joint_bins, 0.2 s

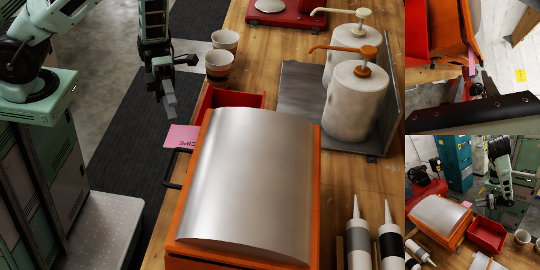R joints -11 44 27 138 -86 100 90, 580 -135 191, 44 -88 -15, 7 -14 99, 40. Torso joints 752. Camera 806 -917 862, -14 72 -68, 98 20 1

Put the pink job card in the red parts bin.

114 138 93 125 114 127 138 72 128
